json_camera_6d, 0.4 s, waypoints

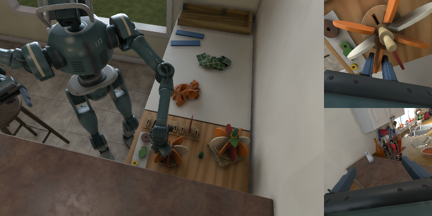R -484 17 728, 58 71 -40, -81 55 -20, 110. L -6 226 1135, 1 58 82, 64 63 -45, 20. Base. Camera 1967, 0 -58 -81
{"right": {"position": [-0.484, 0.017, 0.728], "rotation": [-0.075, -0.443, -0.893, -0.811, 0.548, -0.204], "gripper": 0.110}, "left": {"position": [-0.006, 0.226, 1.135], "rotation": [0.772, -0.525, 0.359, 0.636, 0.626, -0.450], "gripper": 0.020}, "base": [0.000, 0.000, 0.000]}

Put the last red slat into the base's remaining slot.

{"right": {"position": [-0.484, 0.017, 0.728], "rotation": [-0.075, -0.443, -0.893, -0.811, 0.548, -0.204], "gripper": 0.110}, "left": {"position": [-0.001, 0.182, 1.085], "rotation": [0.827, -0.476, 0.298, 0.561, 0.672, -0.483], "gripper": 0.020}, "base": [0.000, 0.000, 0.000]}
